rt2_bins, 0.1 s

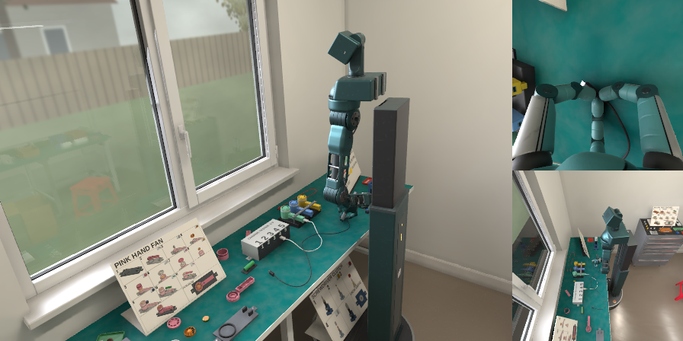R 183 -229 763, 39 -20 -90, -80 40 -44, 8, tips 0 -12 136, 10 6 136, -11 6 136. Base. Camera -493 1473 1803, 55 -75 -37, -83 -55 -10

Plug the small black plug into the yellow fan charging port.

0 128 128 128 128 128 128 255 128 131 126 124 126 125 132 125 125 128 128 128
